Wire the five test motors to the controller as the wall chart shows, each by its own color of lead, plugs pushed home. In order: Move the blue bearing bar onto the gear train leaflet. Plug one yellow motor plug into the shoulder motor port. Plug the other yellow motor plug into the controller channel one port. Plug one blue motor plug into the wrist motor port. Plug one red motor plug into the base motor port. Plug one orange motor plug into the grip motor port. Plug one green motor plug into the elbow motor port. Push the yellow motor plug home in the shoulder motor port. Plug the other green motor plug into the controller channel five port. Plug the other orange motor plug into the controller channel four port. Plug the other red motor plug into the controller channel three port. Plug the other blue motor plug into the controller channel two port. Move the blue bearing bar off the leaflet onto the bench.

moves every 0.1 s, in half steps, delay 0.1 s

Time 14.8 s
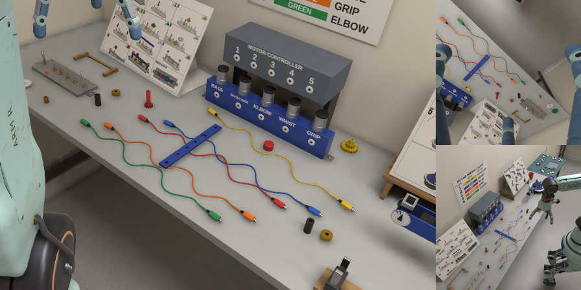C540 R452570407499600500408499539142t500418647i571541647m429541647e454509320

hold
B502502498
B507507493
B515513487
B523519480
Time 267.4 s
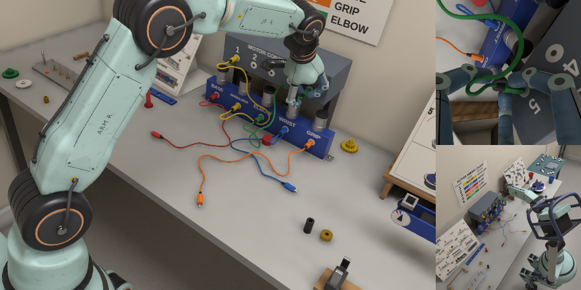C540 R567639473527590533558457569021t500471638i512501637m486503637e478567405

Ri511512506m488512506
Rm494507505
Ri499501503m503499503
Ri495497502m507496502
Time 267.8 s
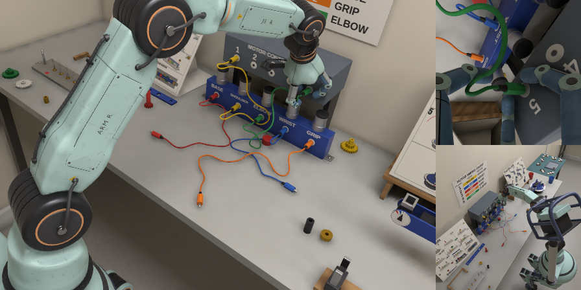C540 R567639473527590533558457569039t500471638i523513642m476513642e478567405

Rt500498502i495497502m506497502
Rt500493506i497498502m503499502
Rt500490507i499500502m501500502
Ri500500502m500500502
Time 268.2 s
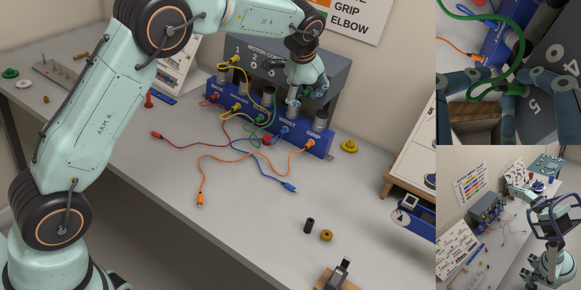C540 R567639473527590533558457569035t500466643i518510645m482510645e478567405

hold
hold
R496496497494500503500
R493494493491498507500
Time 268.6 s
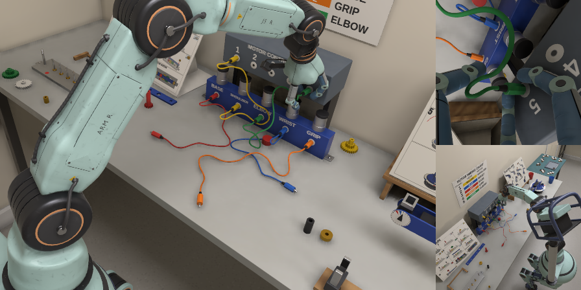C540 R567639473527591532558458569039t500460646i518511647m482510647e478567405

R493492489489498509500
R490490487487498512500
R490488487487498510500
R493492489489498507500
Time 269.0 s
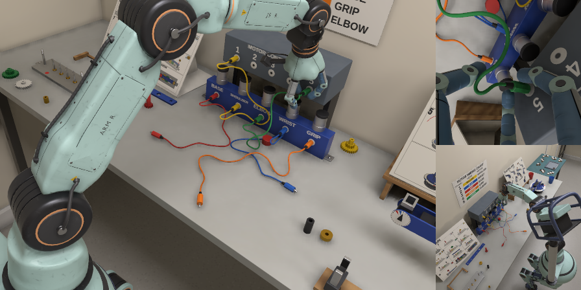C540 R565637470520595525560468574039t500460646i518510647m482510647e480568406

R495496495
R498500498498500502500
hold
hold
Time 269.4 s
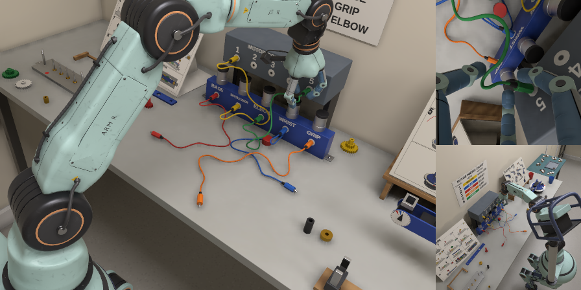C540 R564636469517596521560473575039t500460646i518510647m482510647e481569407

Ri493496500m507496500
Ri493496501m507496501
Ri493496501m507496501
Ri493496499m507496499
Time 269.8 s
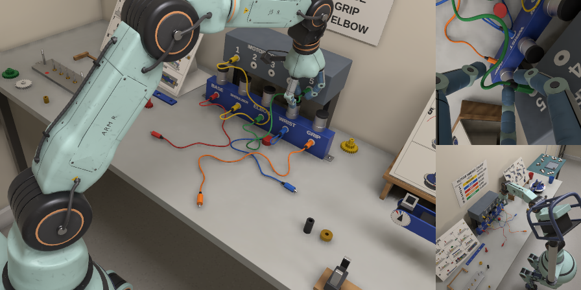C540 R564636469517596521560473575031t500460646i513508648m487507647e481569407

hold
Ri495497498m506497498
Ri493496497m509496497
R500498500i490495496m511495496
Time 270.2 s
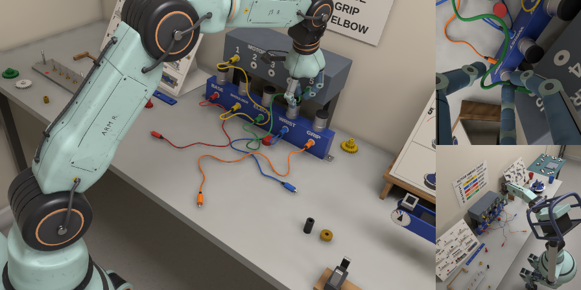C540 R564636469517596521560473575025t500460646i510505648m490505648e481569407

Ri487495495m513495495
Ri486496494m514495493
Ri484496493m515496492
Ri483497491m515497492
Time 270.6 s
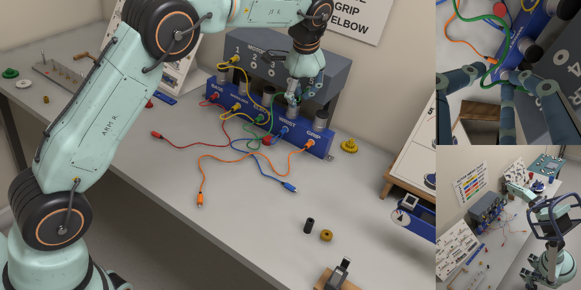C540 R564636469517596521560473575023t500460646i509504648m491503648e481569407

R500500500
R502502504
R507502507
R511502511
R514502516
